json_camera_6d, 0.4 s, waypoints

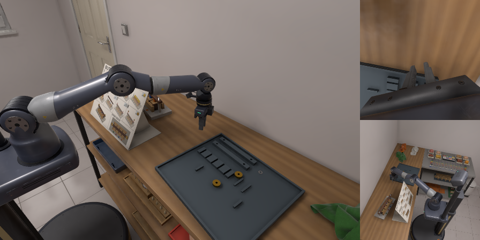R 107 27 988, 1 82 57, 41 -52 75, 22. Base. Camera 649, 0 -82 -57
{"arm": {"position": [0.107, 0.027, 0.988], "rotation": [-0.913, -0.228, 0.338, 0.408, -0.523, 0.748], "gripper": 0.022}, "base": [0.000, 0.000, 0.000]}

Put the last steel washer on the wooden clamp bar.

{"arm": {"position": [0.105, 0.027, 0.989], "rotation": [-0.913, -0.229, 0.337, 0.408, -0.523, 0.749], "gripper": 0.022}, "base": [0.000, -0.017, 0.000]}
